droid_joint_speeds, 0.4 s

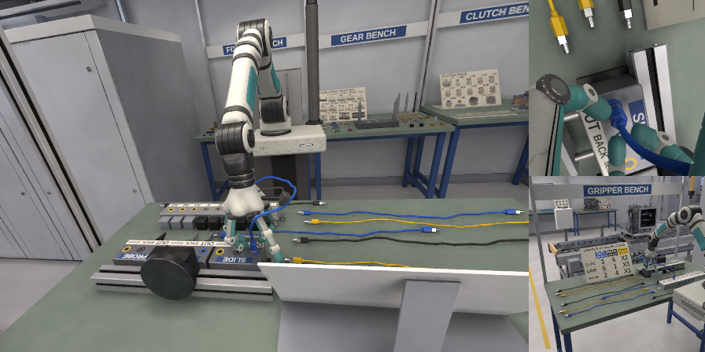R joints 4 38 90 6 41 62, 700 -29 90, 19 5 -98, 34 -94 1, 28, tips 0 -22 133, 115 -37 127, 13 18 133, -13 17 132, -110 -35 132. Torso joints 659. Base. Camera 1152 87 473, -90 -14 -41, -10 99 -11

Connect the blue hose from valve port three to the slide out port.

[0.08, 0.09, -0.22, 0.17, 0.35, -1.32, 0.69, 0.000, -0.020, 0.002, -0.001, 0.000, 0.004, 0.012, 0.017, 0.002, -0.011, 0.016, 0.002, -0.002, -0.001, -0.002, 0.000, 0.000, 0.000, 0.000]
